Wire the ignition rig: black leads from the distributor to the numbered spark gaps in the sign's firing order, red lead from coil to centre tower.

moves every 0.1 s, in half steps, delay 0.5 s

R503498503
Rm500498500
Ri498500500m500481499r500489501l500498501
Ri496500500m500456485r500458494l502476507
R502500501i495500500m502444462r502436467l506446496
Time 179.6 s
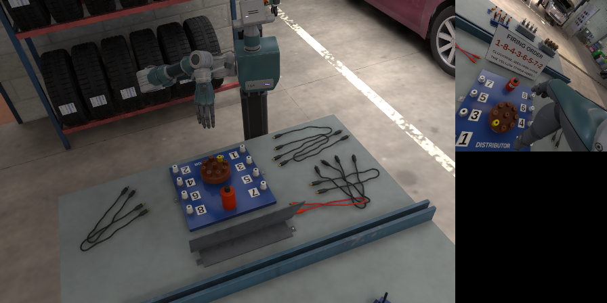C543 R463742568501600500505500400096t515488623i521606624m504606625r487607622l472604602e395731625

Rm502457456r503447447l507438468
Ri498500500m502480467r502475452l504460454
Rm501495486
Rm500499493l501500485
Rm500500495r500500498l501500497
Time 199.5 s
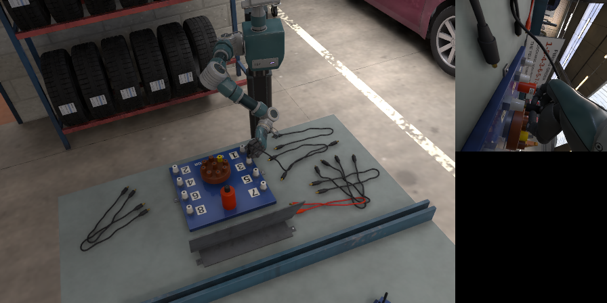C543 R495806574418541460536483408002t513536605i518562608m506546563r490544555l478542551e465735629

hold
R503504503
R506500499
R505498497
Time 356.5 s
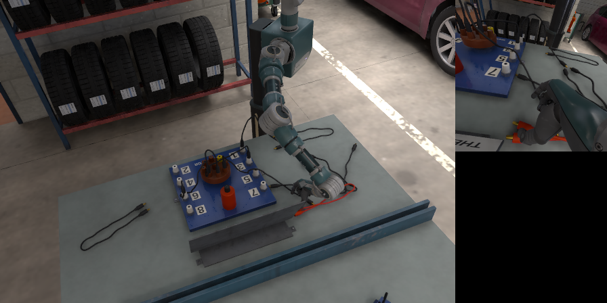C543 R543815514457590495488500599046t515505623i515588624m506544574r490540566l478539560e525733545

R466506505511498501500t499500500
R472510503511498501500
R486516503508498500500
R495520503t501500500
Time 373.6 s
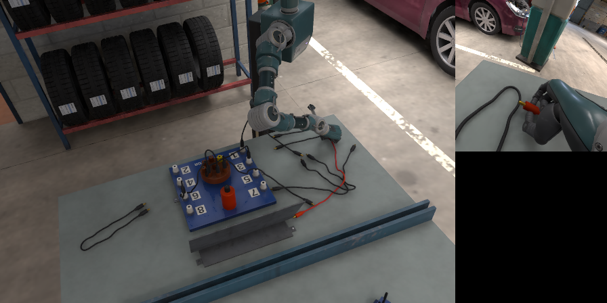C543 R595824612497595530599498516006t518532607i518560609m506545562r490543555l478542550e515736553

Rm500499507r500499504l501498506
R499498502m500500506r500498507l500499505
R499486502t500501500m500500505
R499470502r500499505l500500503
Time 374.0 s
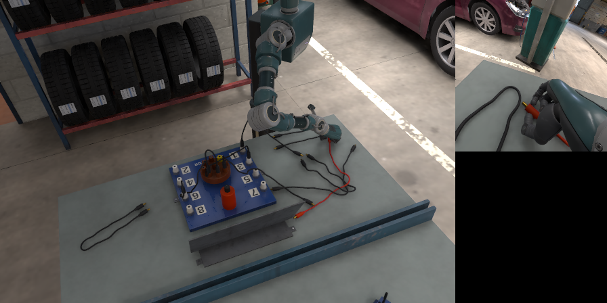C543 R595824612497595530599498516012t518527607i518564608m506545563r490543556l478542551e515736553

R499448502
R499438502
R499454504
hold
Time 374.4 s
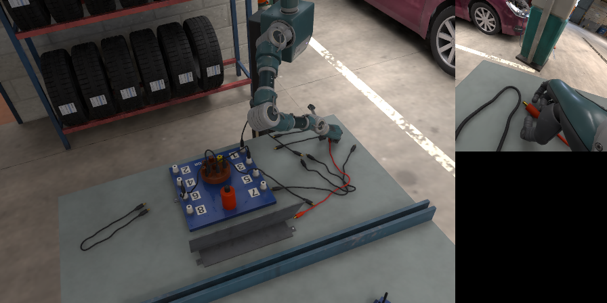C543 R595824611497595530599498516018t517524606i517570608m506543572r490541563l479539557e515736553

hold
R500500502
hold
R495492497i500499500
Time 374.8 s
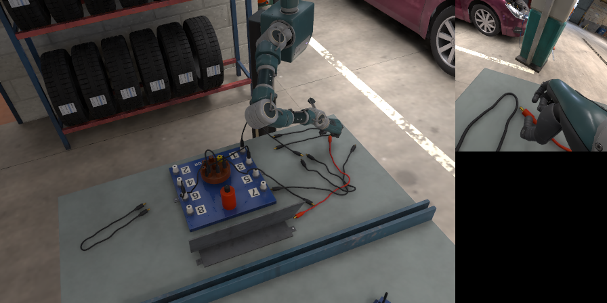C543 R595814611497595530599498516017t517524606i517570608m506543574r490540566l479539559e513731551

R488478485t500504499i501496499m500500499r500500499l500500499
R475468467502498501500t500501500i500499500m500501500r499500500l501500500
R462466448505496503500t500505499i501495499m500500499r500500498l500500499
R457474443507496502500t500499500i500499500m500500501r500500501l500500501e474414486
R459486451507496502500t500502499i500496499m500500499r500500499l500500499e482432492
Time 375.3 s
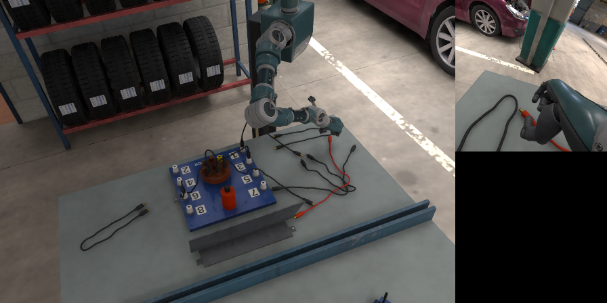C543 R595813611497595530599498516017t517524606i517570608m506543574r490540566l479539559e512730551

R463500462505496503500t500499501i500501501m500500501r500500501l500500501e481454497
R465506468505496503500e470480505
R460510465505496503500i500502501e453502516
R445516454507494502500
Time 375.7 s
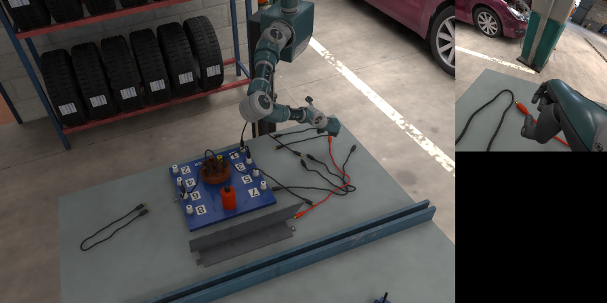C543 R589807603496595532598499517012t518528606i518566607m506544573r490540565l479539559e508721549

R431520439509492504500
R426516430509492502500
R431512431506494500500
R442522443504496501500
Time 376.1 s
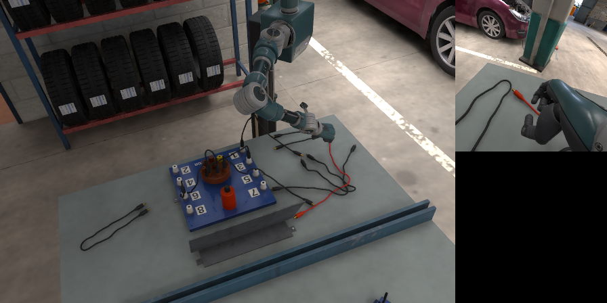C543 R581807594494593536598499520012t517527607i518566608m506543574r490540566l478539559e503711549

R456536458
R476542477
R490534492
R498518500
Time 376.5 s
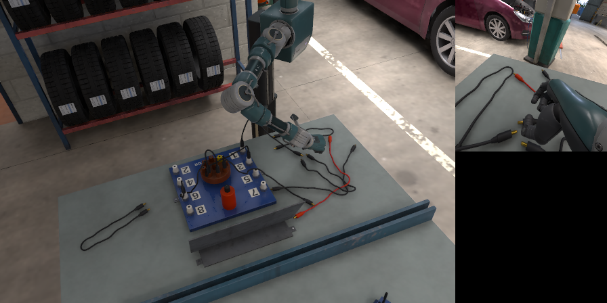C543 R568810582490591541597500524013t517527607i518567608m506543574r490540566l478539560e492711553

hold
R500500502
hold
hold
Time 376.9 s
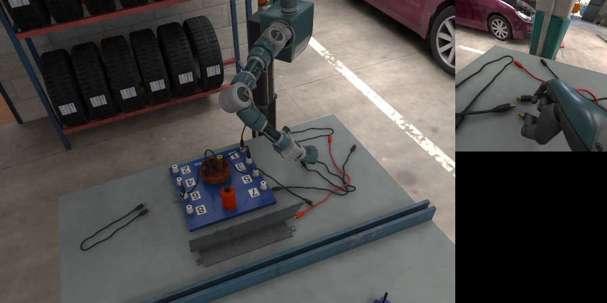C543 R560817574490590542597500525013t517527607i518567608m506543574r490540566l478539560e490712554

R500502500
R497508497500502500500
R497514497
R498516499500502500500
R498520500
R500524502
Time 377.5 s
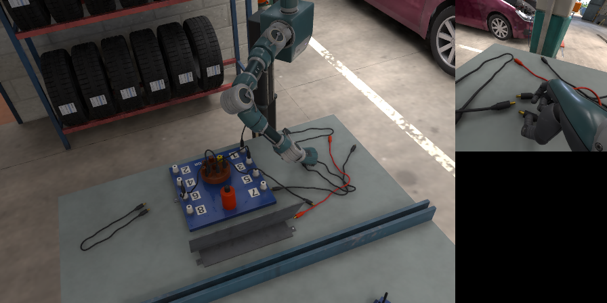C543 R560819573489590542597500525013t517527607i518567608m506543574r490540566l478539560e492714554

R500524502
R500520502
R499512504
R499504504l501500500
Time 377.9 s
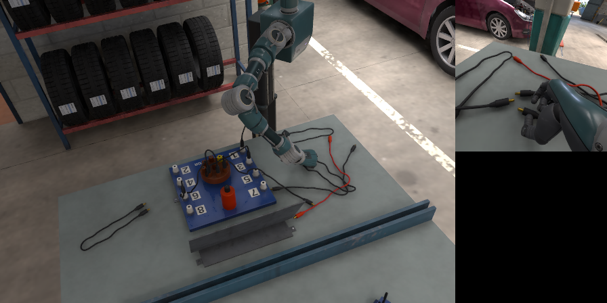C543 R559821572490590542597500524013t517527607i518567608m506543574r490540566l478539560e492715554

hold
R499502502500500500500i500498500
Ri500495500
Ri500495500
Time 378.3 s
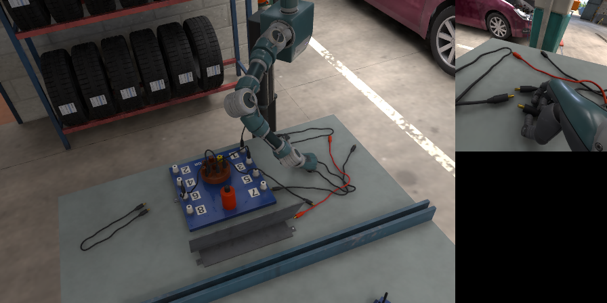C543 R560826572490590542597500524013t517527607i518567608m506543574r490540566l478539560e495718553

Ri501495500
Ri501495500
Ri501495500
Ri500495500
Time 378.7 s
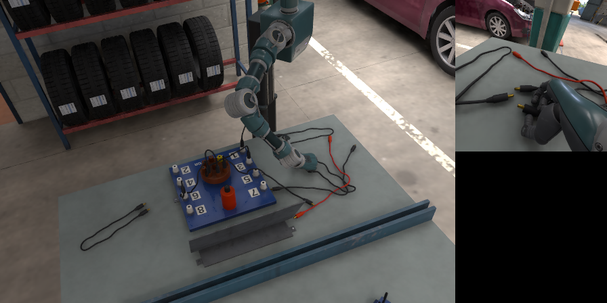C543 R560826572490590542597499524013t518527607i518567608m506543573r490540566l479539559e495718553

Ri500495500
Ri500495500
Rt500502499i500498498
Rt501510497i502492495m500500499r500500498l500500499
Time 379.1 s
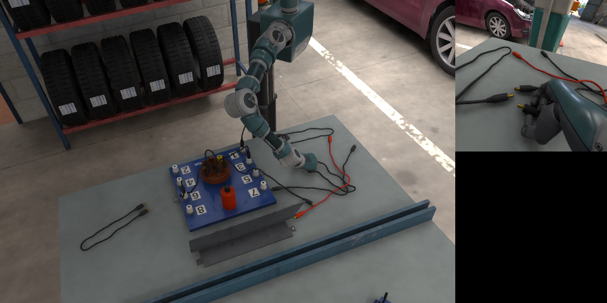C543 R560826572491590542597499524010t518527607i518561608m506543573r490540566l479539559e495718553

Rt501517493i503486490m500500497r500500497l500500497
Rt502519491i504483489m500500497
R497496505t501518491m500500497r500500497
R497488505i503482489m500500497r500500497l501501498
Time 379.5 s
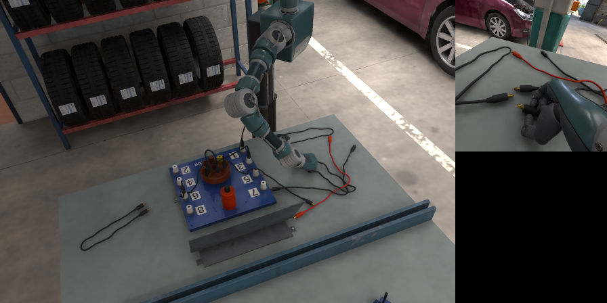C543 R560826572491590542597499524008t518527607i519556609m506543573r490540566l479539559e495718553

R499476504t501517490i504481488m500500497l501501498
R499466504t501518490m500500497r500500497l501501498
R499454504i504480487m500500497r500500497l500500498
R499444502
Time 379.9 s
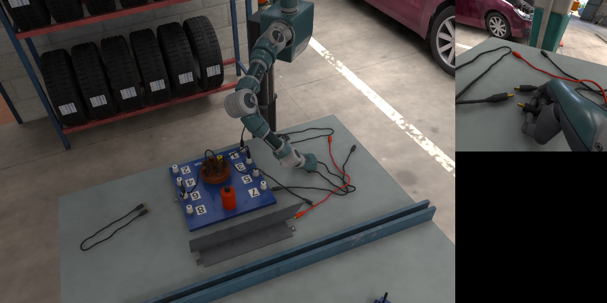C543 R560826572491590542597499524003t519531606i519556608m506544571r490540564l479539557e495718553

R500442502m500500497r500501497l500500498
R500448502
R501466504
R501484504m500501499r499501499l500501499
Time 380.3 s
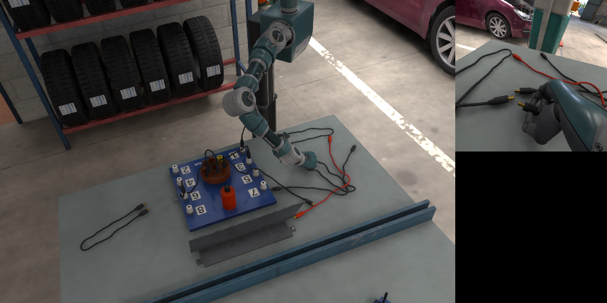C543 R559823572490590542597499524003t519532607i519556609m506544567r490540561l479540555e493716554

hold
hold
R504480491500502500500r500502499l500501499
R508460475500504500500
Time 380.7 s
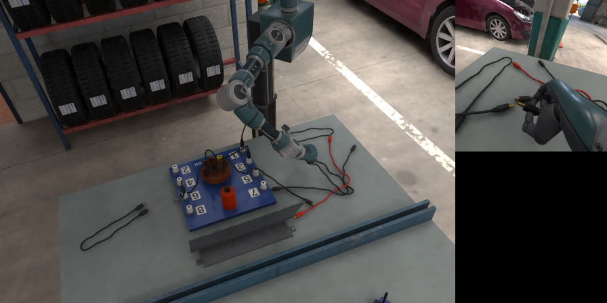C543 R559812572490590542597500524003t518532607i518556609m506544564r491541557l479540552e487710555

R517444454498516500500
R525440438498528500500
R531440428498538500500
R534444423498540500500
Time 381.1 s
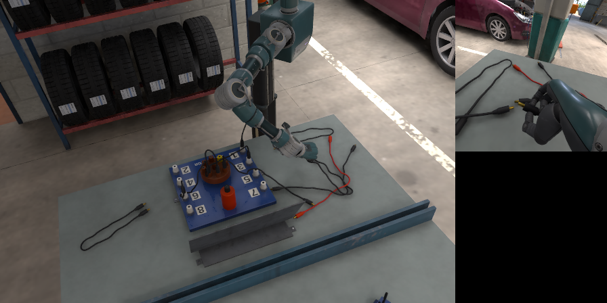C543 R559810572490590542597500524003t518532607i518556609m506545563r490541557l478541552e486709556

R533450428496542501500
R536454429496542501500
R537460433496542501500
R537464435497542503500
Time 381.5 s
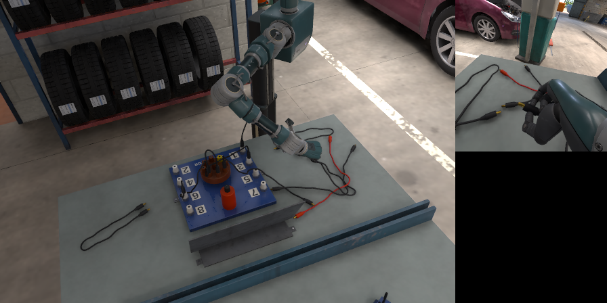C543 R563799562496590542599500510003t518532607i518556609m506545563r490543556l478542551e483705557

R539468441497542503500
R541472442496540501500
R541476444496540501500
R544480445497542503500
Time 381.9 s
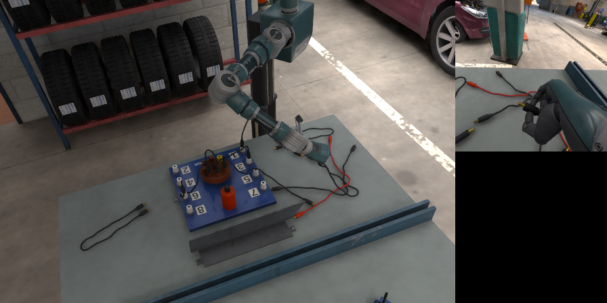C543 R570789547507591541598500482003t518532607i518556609m506545563r490543556l478542551e480703559

R546486447497542503500
R551490448497542503500
R556498451497542503500
R560504454495542503500e551516475
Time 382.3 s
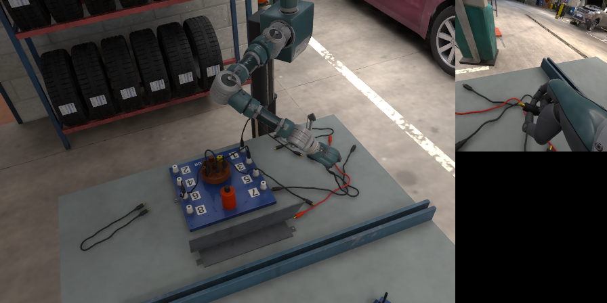C543 R579783533517592536589501455003t518532607i518556609m506545563r490543556l478542551e482703558

R570516457494542501500
R576526460494542501500
R585544468495540503500
R591556477495538503500
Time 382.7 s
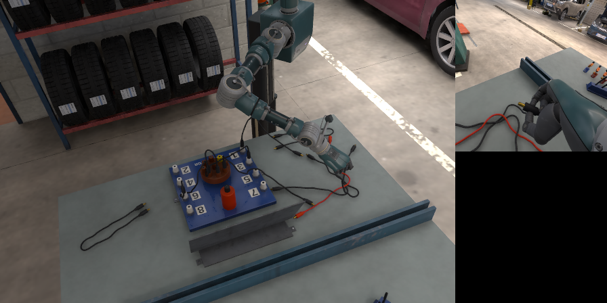C543 R588781522524593529573502432003t518532607i518556609m506545563r490543556l478542551e487705555

R593568493494532501500
R590574504494526501500
R584578516496522501500e605558506
R578582523498518500500e601556516
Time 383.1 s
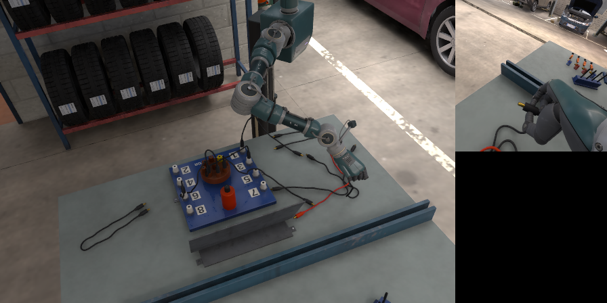C543 R603785512529594519551501414003t518532607i518556609m506545563r490543556l478542551e500710550

R565580527498512500500
R548576525498508500500
R527562518
R511546512
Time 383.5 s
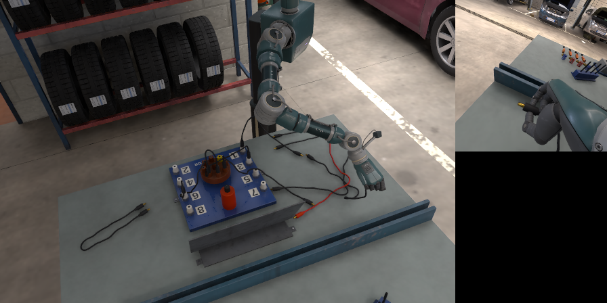C543 R621799510531595510532500405003t518532607i518556609m506545563r490543556l478542551e520721547

R501524506
hold
hold
hold
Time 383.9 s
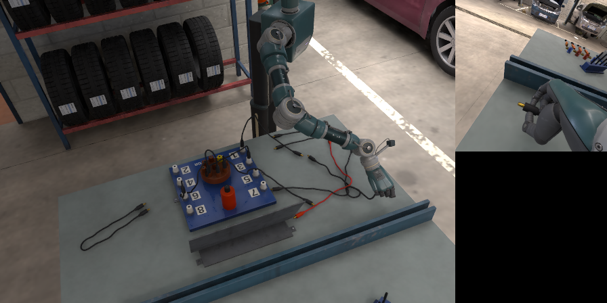C543 R634814514531595507524499403003t518532607i518556609m506545563r490543556l478542551e538732551

hold
hold
R501496504
hold
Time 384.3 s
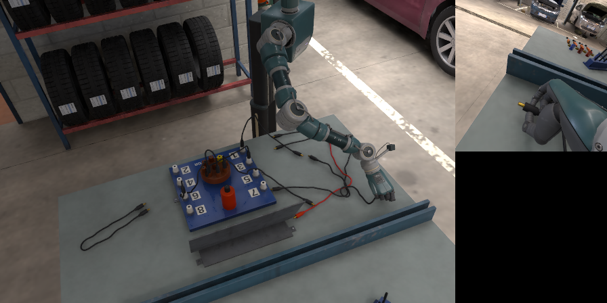C543 R635819514531595507524499403003t518532607i518556609m506545563r490543556l478542551e541736553

hold
R499498502
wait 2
R499512502
R499524502
R499526504
R499516502t501513493i503484490
Rt500505498i501494497
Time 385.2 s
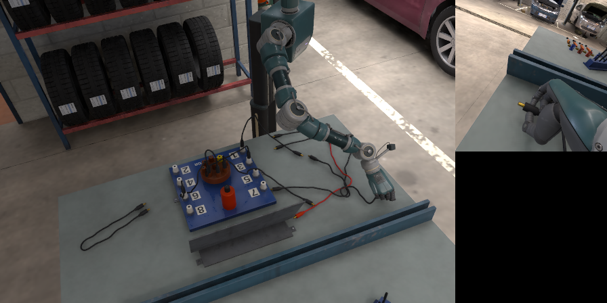C543 R635819515531595507524499403003t518532607i518556609m506545563r490543556l478542551e541736553

Rt500499500i499500500
Ri500501500
Rt500497500i500501499
Rt500497501i500501499
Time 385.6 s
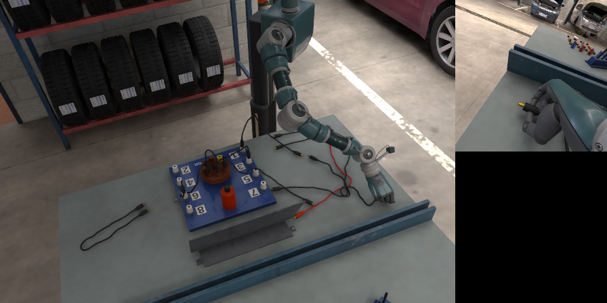C543 R635823514531595507524499403003t518532607i518556609m506545563r490543556l478542551e542738554

Rt499494501i499506499m500500502r500499501l500499501
Rt498491499i499513498m500499506r500499502
Rt498494498i499510498m500500506r500498506l501498505
Rt499499498m500500506r500499504l500499503
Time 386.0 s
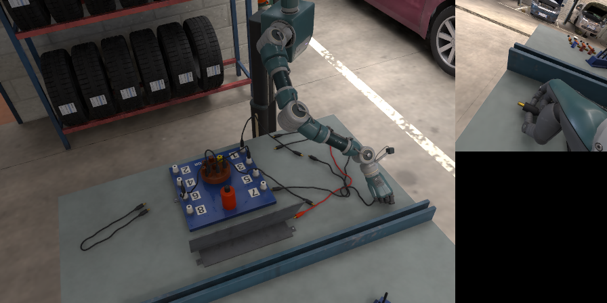C543 R635824515531595507524499403006t519531608i518559610m506545563r490543556l478542551e543739555

Ri499500500m500500506l501499506
R500484502i500499500r500498503
R499468502t500501500r500498503l501499504e495480489
R499446502t500501500m500500501r500499503l500500502e487468483
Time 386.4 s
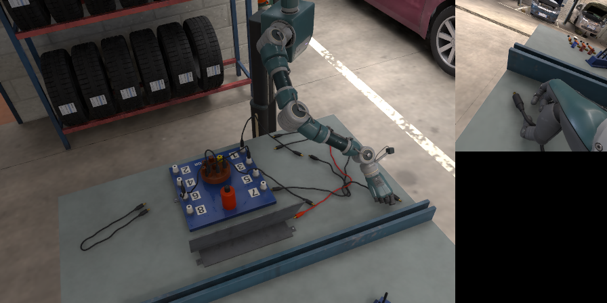C543 R635824514531595507524499403018t518523608i517568608m506544567r490542557l478541552e543739555

R497438503r500500502l500500501
R499454504
Rr500501502
R499498504
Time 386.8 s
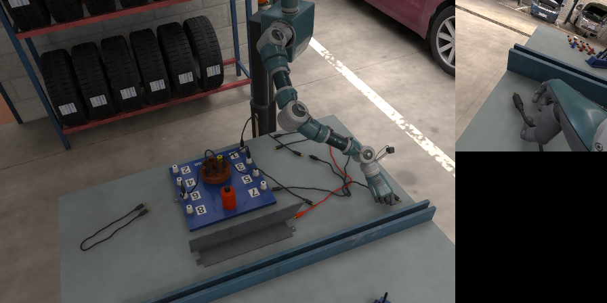C543 R635822514531595507524499403018t517523606i517570608m506544573r490540562l479540558e542738555

hold
hold
hold
hold
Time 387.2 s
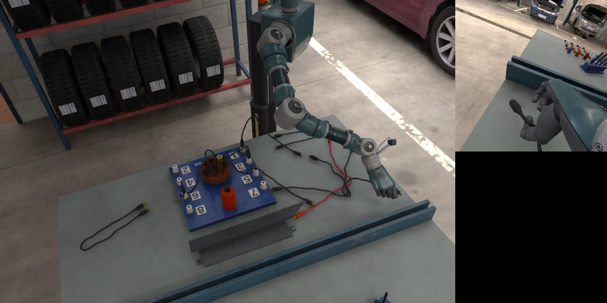C543 R635813515531595507524499403017t517524606i517570607m506544574r490539565l479539559e539733551

hold
hold
hold
hold
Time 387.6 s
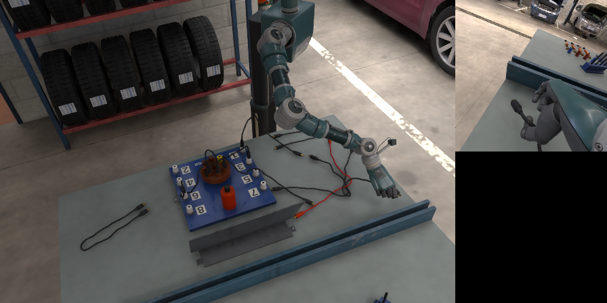C543 R635813515531595507524499403017t517524606i517570607m506544574r490540566l479539559e539732551

hold
hold
hold
R500508506t499496500i499503500
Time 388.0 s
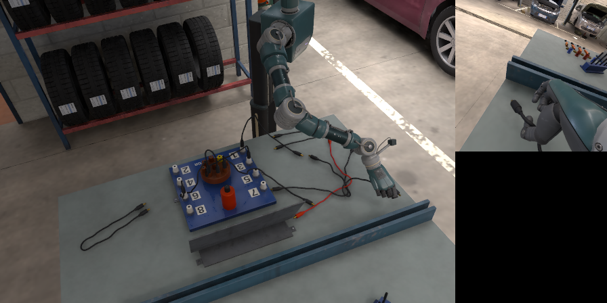C543 R635813515531595507524499403017t517524606i517570607m506544574r490540566l479539559e539732551

R498518509t499491501i499509500
R498524509t497486509i498514509
R498520509t499491509i499506507
R500512506t499495501i500502500
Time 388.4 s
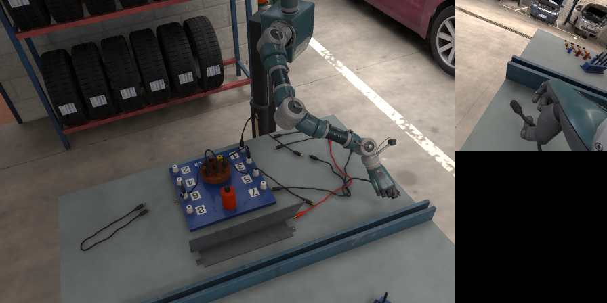C543 R635813515531595507524499403017t517524606i517570607m506544574r490540566l479539559e539732551

Rt499496503i500504503
R499498502t499493508i500508511
Rt499488512i499515513
Rt501489508i500509508
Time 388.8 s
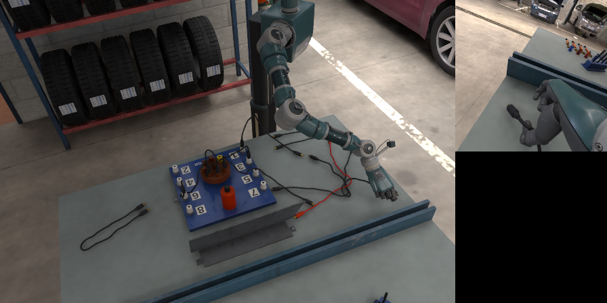C543 R634816515531595507524499403033t515514611i515581613m506544574r490540566l479539559e540734552

Rt501493503i500507502
hold
Rt501499500
Rt500499500
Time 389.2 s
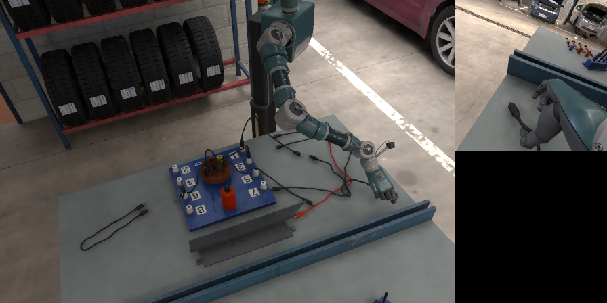C543 R634818516531595507524499403044t514506619i515588621m506544574r490540566l479539559e540735553

R499496504
R503482512
R507462519
R507440527
